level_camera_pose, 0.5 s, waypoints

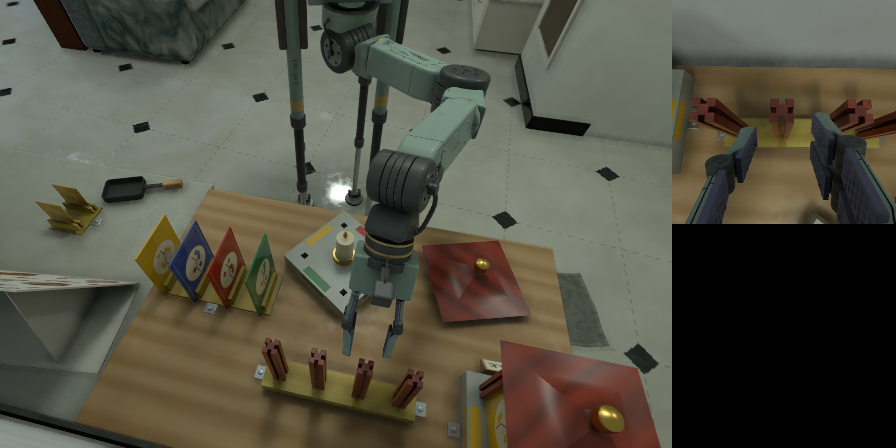R 59 526 185, -11 85 -51, -98 -1 20, 46. Base. Camera 724, 2 79 61, 100 -2 0
R515631296489585449402499520046 B500500500

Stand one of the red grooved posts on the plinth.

R514639291489585448402500520046
